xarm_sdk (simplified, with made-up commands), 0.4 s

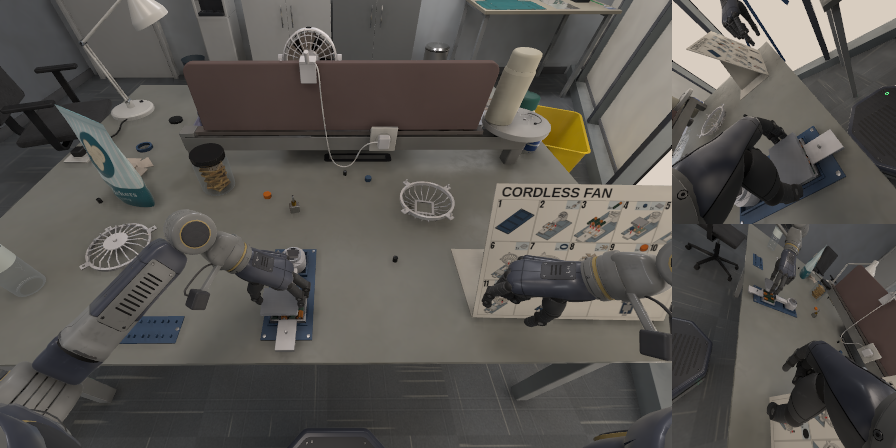R 334 -301 152, 0 0 -100, 50 87 0, 34, tips 15 13 124, 15 81 125, 6 43 74, -10 40 66, -22 39 60. L 400 117 68, 0 0 -100, -2 100 0, 70, tips 15 -6 124, 24 -90 125, 6 -90 125, -10 -42 56, -22 -42 51. Base. Head 0 48. Camera 112 -1 625, 67 0 -74, 0 -100 0
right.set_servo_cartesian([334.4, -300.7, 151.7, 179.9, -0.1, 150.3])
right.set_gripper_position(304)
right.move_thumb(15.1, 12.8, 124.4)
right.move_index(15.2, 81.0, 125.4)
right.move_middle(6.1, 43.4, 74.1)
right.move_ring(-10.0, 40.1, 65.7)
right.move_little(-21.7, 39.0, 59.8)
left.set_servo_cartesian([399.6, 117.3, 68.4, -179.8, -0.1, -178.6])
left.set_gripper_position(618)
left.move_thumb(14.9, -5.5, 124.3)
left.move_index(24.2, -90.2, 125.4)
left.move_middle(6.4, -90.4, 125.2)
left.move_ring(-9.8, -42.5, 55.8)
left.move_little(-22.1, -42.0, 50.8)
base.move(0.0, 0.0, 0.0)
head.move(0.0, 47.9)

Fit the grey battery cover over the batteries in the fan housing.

right.set_servo_cartesian([333.8, -300.5, 151.9, 179.9, 0.0, 150.3])
right.set_gripper_position(302)
right.move_thumb(15.2, 12.2, 124.4)
right.move_index(15.2, 81.5, 125.3)
right.move_middle(6.1, 43.6, 73.8)
right.move_ring(-10.0, 40.1, 65.9)
right.move_little(-21.6, 39.0, 59.8)
left.set_servo_cartesian([405.9, 106.0, 50.5, -179.3, 0.3, -180.3])
left.set_gripper_position(482)
left.move_thumb(18.5, -49.4, 114.9)
left.move_index(22.7, -66.7, 123.9)
left.move_middle(5.7, -68.3, 121.6)
left.move_ring(-9.9, -41.9, 56.2)
left.move_little(-21.8, -42.0, 50.7)
head.move(-0.2, 47.9)
